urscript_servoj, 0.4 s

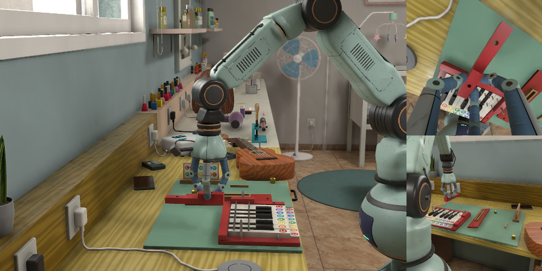R joints -20 26 96 -5 48 115, 469 176 114, 1 1 -100, -5 -100 -1, 25, tips 0 -23 147, 17 11 146, -17 10 146. Torso joints 196. Base. Camera 371 1483 521, 8 -98 -20, -100 -8 -1
servoj([-0.3490, 0.4469, 1.6678, -0.0788, 0.8449, 2.0117])
rq_move(210)
set_thumb([0.000, -0.023, 0.147])
set_index([0.017, 0.011, 0.146])
set_middle([-0.017, 0.010, 0.146])
set_torso([0.196])
set_base([0.000, 0.000, 0.0000])

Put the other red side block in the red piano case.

servoj([-0.3950, 0.4203, 1.6988, -0.0870, 0.8543, 1.4220])
rq_move(236)
set_thumb([0.000, -0.012, 0.143])
set_index([0.013, 0.003, 0.143])
set_middle([-0.014, 0.003, 0.143])
